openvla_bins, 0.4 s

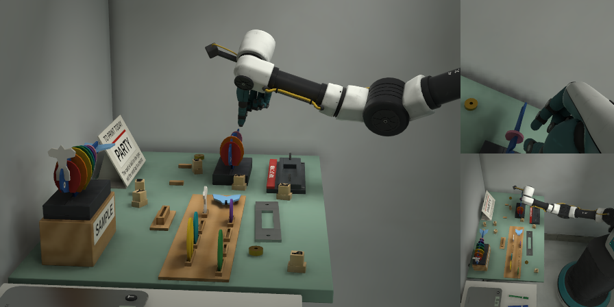R 29 -83 1845, -17 92 35, 20 -32 93, 4, tips 15 33 124, 15 61 126, 7 43 74, -10 40 66, -21 39 60. Base. Camera 1326, 0 -96 -26

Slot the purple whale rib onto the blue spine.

125 131 79 125 77 115 10 128 128 128 128 128 128 128 128 128 128 128 128 128 128 128 128 128 128
